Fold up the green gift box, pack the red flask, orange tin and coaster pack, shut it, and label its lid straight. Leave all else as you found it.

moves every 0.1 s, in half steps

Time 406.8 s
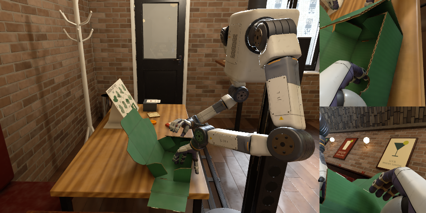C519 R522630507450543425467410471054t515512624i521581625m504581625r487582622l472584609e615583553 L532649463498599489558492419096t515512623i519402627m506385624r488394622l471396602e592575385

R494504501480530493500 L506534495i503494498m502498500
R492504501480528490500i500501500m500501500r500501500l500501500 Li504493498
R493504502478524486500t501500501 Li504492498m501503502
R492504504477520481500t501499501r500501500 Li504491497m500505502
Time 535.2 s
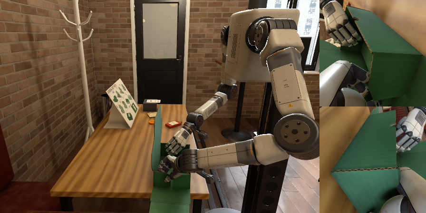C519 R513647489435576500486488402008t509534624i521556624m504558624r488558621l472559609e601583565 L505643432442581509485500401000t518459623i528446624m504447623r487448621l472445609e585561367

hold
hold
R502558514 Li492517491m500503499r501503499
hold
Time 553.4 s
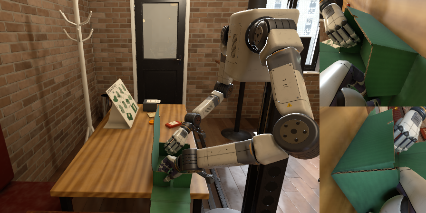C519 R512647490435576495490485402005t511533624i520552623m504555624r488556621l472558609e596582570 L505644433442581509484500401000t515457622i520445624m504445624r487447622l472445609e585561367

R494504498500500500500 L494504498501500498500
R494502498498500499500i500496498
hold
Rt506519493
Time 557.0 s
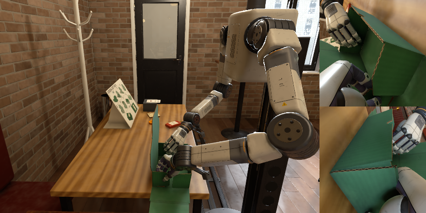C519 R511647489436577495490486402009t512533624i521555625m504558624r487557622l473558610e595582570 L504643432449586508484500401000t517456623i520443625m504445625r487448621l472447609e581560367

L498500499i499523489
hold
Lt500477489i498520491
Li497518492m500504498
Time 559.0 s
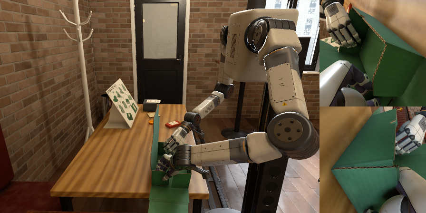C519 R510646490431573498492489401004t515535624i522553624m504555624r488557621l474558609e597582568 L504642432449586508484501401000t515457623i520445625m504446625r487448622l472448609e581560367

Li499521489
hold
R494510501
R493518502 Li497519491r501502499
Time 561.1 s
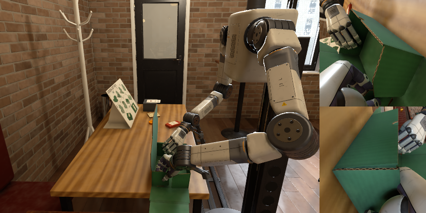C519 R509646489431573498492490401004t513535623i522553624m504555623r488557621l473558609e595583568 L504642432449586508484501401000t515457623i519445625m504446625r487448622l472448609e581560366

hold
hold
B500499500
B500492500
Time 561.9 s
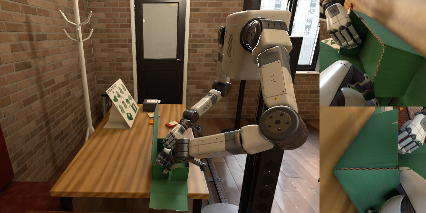C519 R509646503431572498492489401004t513535623i522553624m504555623r488557621l473558609e596583579 L504642446449586508485500401000t515457623i520445625m504446624r487449622l472448609e581560378

hold
hold
hold
hold
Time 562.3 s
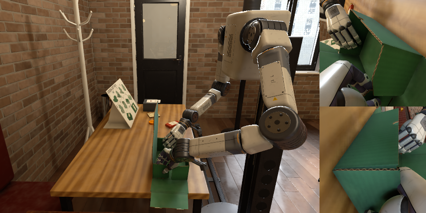C519 R508646502431572498493490401004t513535623i522553624m504555623r488557621l473558609e595582582 L504643444449586509485501401000t515457623i520445625m504446624r487448622l472448609e581560380

hold
hold
hold
hold
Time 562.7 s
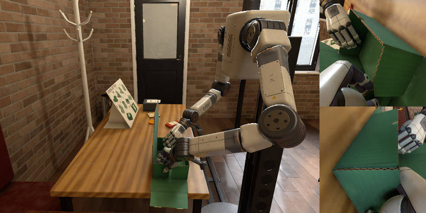C519 R509646503430572498493490401004t513535623i522553624m504555623r488557621l473558609e596582581 L504642445449586508485500401000t515457623i520445625m504446624r487448622l472448609e581560380

hold
hold
R504500505500500500500 L504500505
R508500509 L510500507
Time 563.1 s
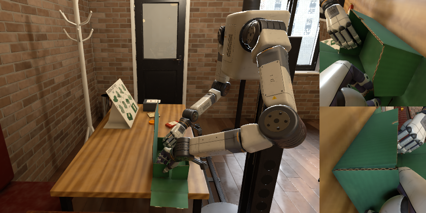C519 R509646503432573499492491401004t513536623i522553624m504556624r488557621l473558609e596582582 L505642446449586508485501401000t515457623i520445625m504446624r487448622l472448609e582560379

R519500514t504529487l500497499 L520502513
R527500517499498504500 L531502518500498500500
R535500526 L541500525
R541500528498498503500 L546500529500498500500
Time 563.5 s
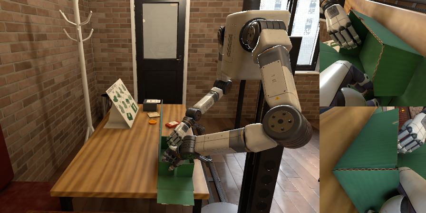C519 R515646508432573498493491401004t513536623i522553624m504556624r488557621l473558609e600580586 L512642450449586508486501401000t515457623i520445625m504446624r487448622l472448609e584559379

R543500532498496503500 L549502531500498500500
R545500533 L551502532500496500500
R548500533 L551502535
R548500533499498502500 L552502534500498500500
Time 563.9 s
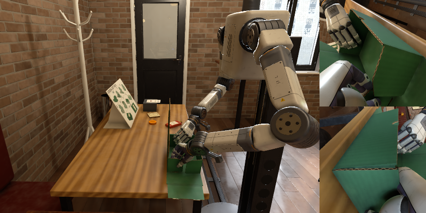C519 R525646514432573497495491401004t513536623i522553624m504556624r488557621l473558609e606576593 L522642457449586507488501401000t515457623i520445625m504446624r487448622l472448609e590560379

R545500533 L552502534500498500500
R540498530498496503500 L547502530t502474487m500504498r500501500
R535498526 L540502527500498500500
R529498521 L533502522
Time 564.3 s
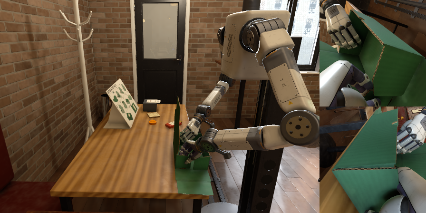C519 R533646521431573495497490401004t513535623i522553624m504556624r488557621l473558609e611571600 L531642463449586506489501401000t515457623i520445625m504446624r487448622l472448609e599562382

R524500515 L525502516
R516500509 L517502510
R506498502498498503500
L502502501
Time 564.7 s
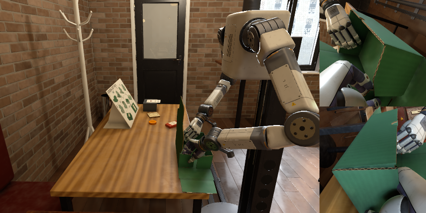C519 R536646522431572494498490401004t513535623i522553624m504556624r488557621l473558609e614569602 L534642465448585506489501401000t515457623i520445625m504446624r487448622l472448609e603563384

R500500500
hold
L500502500500498500500t501480491i500517492m500503499
R500504500 L501500498499496502500t500493498i500506498m500501500
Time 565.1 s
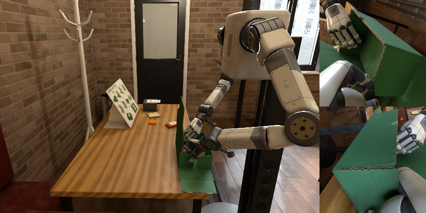C519 R536646523431572494498490401004t513535623i522553624m504556624r488557621l473558609e613569602 L534642465448585506490501400000t516458623i523445625m504446625r487448622l472448609e603564384

R500506500 L504500498499496504500t500501500i499499500m500499500r500499500l500499500
R500506500 L504498498499496504500t499503500i498497500m500497500r500497500l500496500
L501496498501494506500t499499500i499500500m500500499r500499500l500499500
L500496500500494507500t499501500i499499500m500498500r500498500l500498500
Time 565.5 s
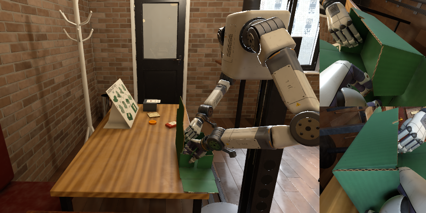C519 R536646522431572494498490401004t512536623i522553624m504556624r488557621l473558609e613569602 L535642464445583504494500400002t516460624i521443626m504444624r487446622l472446609e608564386

L503496500500494507500t499506500i499495500m500494500r500492500l500494500
Rt505529487i498487493l500498499 L503496500500494507500t499512500i500492500m500491501r500487500l500489500
L504496498499494504500t500508500i501496500m500496501r501493499l501493500
L504490498500496500500t500509501i501494500m500493501r501492499l500492500
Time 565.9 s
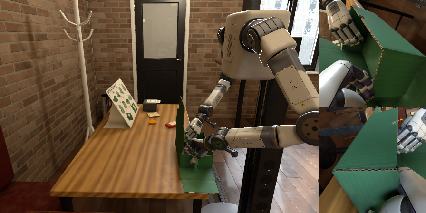C519 R536646522431572494498490401004t512536623i520553624m504556624r488557621l473559609e613569602 L536641464442581501498500400018t515470624i521437626m504437625r487436622l473437609e613564388

L505482496500498493500t500505500i500495500m500495500l500492500
L505478496500500490500t500507500i500493500m500493500r500493500l500490500
L506476495498500489500t500504500i500496500r500497500l500494500
L508472496499500484500t500506500i500495500m500495500r500495500l500494500
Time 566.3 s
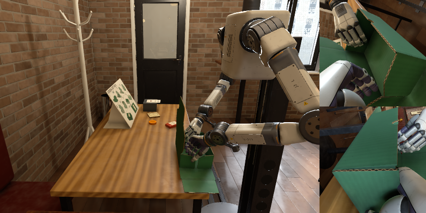C519 R536646522431572494498490401004t512536623i520553624m504556624r488557621l473559609e613569602 L538636463448585500498500400031t515476624i521430626m504430626r488429621l472427609e614563387

L510464497500500480500t500505500i500495500m500495500r500496500l500495500
L512454497500500473500t500505500i500495500m500495500r500495500l500495500e488490486
L518448496499498467500t500505500i500496500m500496500r500496500l500496500e487492488
L518460499500488470500t500505500i500496500m500496500r500495500l500496500
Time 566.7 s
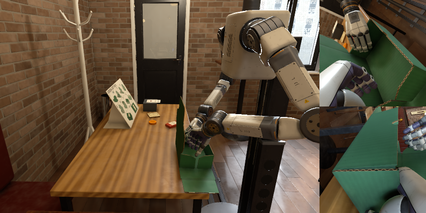C519 R536646522431572494498490401004t512536623i520553624m504556624r488557621l473559609e613569602 L541626463466594500500500400043t515482624i521424626m504424626r488423621l472421609e612561384

L517476500499478477500t500505500i500495500m500495500r500495500l500496500
L517490500499470482500t500504500i500495500m500495500r500496500l500496500
L516494502499468482500t500505500i500496500m500495500r500496500l500495500
L516496502499468484500t500504500i500496500m500496500r500496500
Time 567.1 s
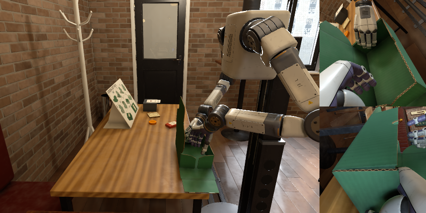C519 R536646522431572494498490401004t512536623i520554624m504556624r488557621l473559609e612569602 L546624463481598494521498402055t514488624i521418626m504418626r488418621l472415609e618563389

Ri500487494m501494497l500499500 L514496501499466484500t500505500i500496500m500496500r500495500l500496500
L514498501497466483500t501504500i500496500m500496500r500496500l501499500
L514496501497468483500t501505500i500495500m500495500r500495500l500496500
L514496501499468484500t500504500i500496500r500496500l501498500
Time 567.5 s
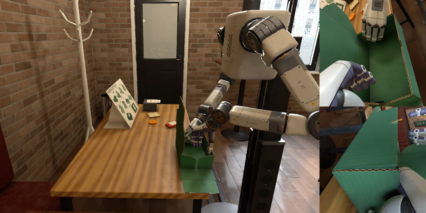C519 R536646522431572494498490401004t512536623i523553624m505556624r488557622l473560609e613569602 L549623462494599490543493410065t515493624i521413626m504413626r488412622l472411609e626565397

L514496501499466484500t500505500i500495500m500495500r500495500l500497499e538510550
L516496499499466484500t500504500i500496500r500496500l500496499e538510553
L514496501498470486500t500503500
L508498499497482490500
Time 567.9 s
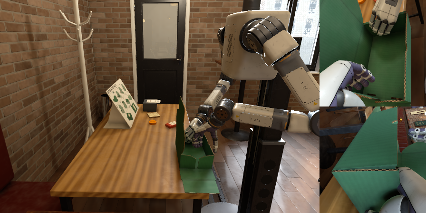C519 R536646522431572494498489401004t513536623i523553624m505556624r488558622l473560609e613569602 L553623463508599489562487422074t515497624i521409626m504409626r487408622l473409608e633567407

hold
hold
hold
hold
hold
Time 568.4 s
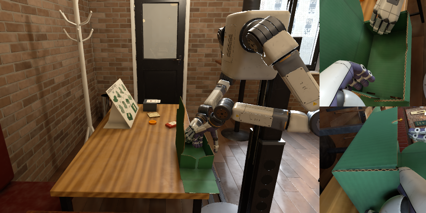C519 R536646522431572494498489401004t513536623i523553624m505556624r488558622l473560609e613569602 L553623462509599489562486423074t515498624i521408626m504409626r487408622l473408608e633568408

L500500503
L503498502
hold
Rt506529487l500498499 L502500501
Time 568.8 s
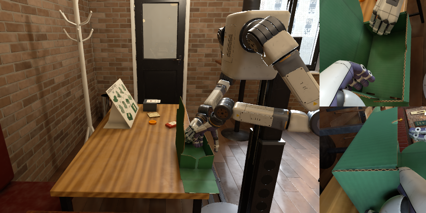C519 R536646522431572494498489401004t513536623i523553624m505556624r488558622l474559609e613569602 L554622463509599489562486423074t515498624i521408626m504409626r487408622l473408608e634567409

hold
hold
L506500509494488501500t500503500i500497500m500497500r500497500l500496498
L513500520487476500500t500506500i500494500m500494500r500494500l499494497
L518498526484472501500r500495500
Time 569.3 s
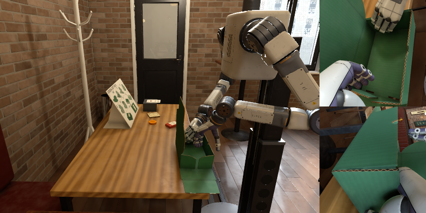C519 R536646522431572494498490401004t513536623i523553624m505556624r488558622l474559609e613569602 L555623465510598484570482431083t515502624i521404626m504405626r487404622l473406608e637568415

L518498523484474501500t500505500i500495500m500495500r500495500l499494497e531498565
L516498522484474501500t500503500m500496500l499494497e522496548
L516500522486472499500t500505500i500496500m500495500r500495500l500494497e515498541
L516500522486472499500l499494497e510500540
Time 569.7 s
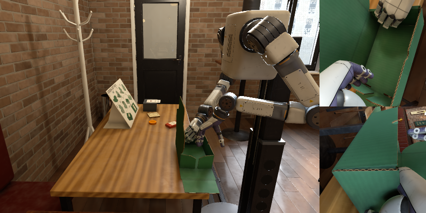C519 R536646522431572494498490401004t513536623i523553624m505556624r488558622l474559609e613569602 L559622470514596476582475449094t515508624i521398626m504399626r487398622l473403606e643567427

L516500522484474501500t500505499i500496499m500495500r500495500l499494497e507500538
L516500522484474501500i500497499l499494497e504502535
L515504524484474501500t500503499i500497499m500496500r500497500l499494497e499506532
L511524526488474499500r500498500e486514519
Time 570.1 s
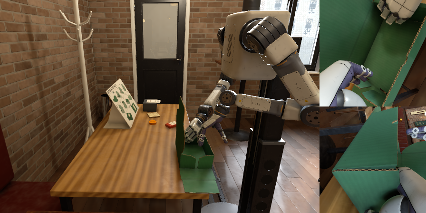C519 R536646522431572494498489401004t513536623i523553624m505556624r488558622l474559609e613569602 L563623474519593469590471469096t515512623i521395624m504394626r487394622l472397603e644568435

Ri497487494l499499500 L507548528493474500500e469522502
L503574527497478500500e453532483
L498588523500482500500e438538469
L486578512500490500500e430538463
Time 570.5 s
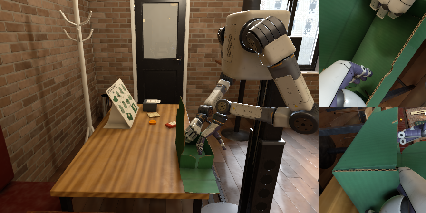C519 R536646522431572494498490401004t513536623i521554624m505556624r488558622l473560609e613569602 L563638480524592470594470483096t515512623i521394624m504393626r487393622l472396602e635574432

L473558503e427534464
L463536500e429528468
L458518499e437522478
L463506500e454516491
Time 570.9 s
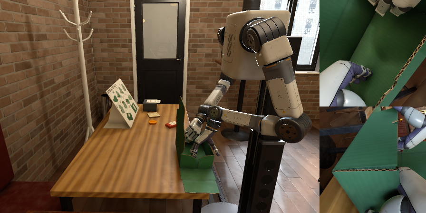C519 R536646522431572494498490401004t513536623i521554624m505556624r488558622l473560609e613569602 L555645479524592470594470484096t515513623i521394624m504393626r487393622l472396602e620580426

L469504502e472510501
L480506500
R500504500499500502500 L488514499
L498522499t501497501
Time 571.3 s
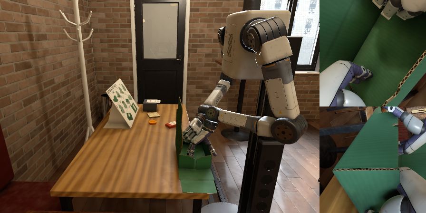C519 R536647522432573495497490401004t513536623i521554624m505556624r488557622l473560609e613569602 L552646480522593471594472483096t513516622i520398625m504393626r487393622l472396602e616581426

L505530496i501496499
L506530495t503495502i502494498
Lt503495502i503493498
Li504492498m502500500
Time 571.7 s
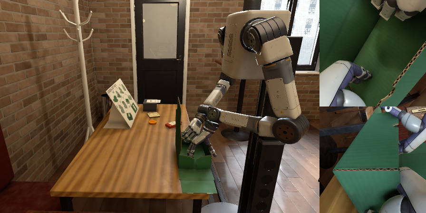C519 R536647522432573495497490401004t513536623i521554624m505556624r488557622l473559609e612569602 L552646480520594472595475483096t514515622i518398625m503393625r487393622l472396602e617581425

Lt503494502i504492497
Rt505526489i499489495l501499500 Li505491497
R501500498t504521492i499492497m500495498r500496498 Lt503494502m502501500
R500498500499498504500t503515495i500495498m500497498r500497499 Li506490497
R499496502t501505498i500498499m500499499r500499500l499500500 Lt502496501i506489496m502501500
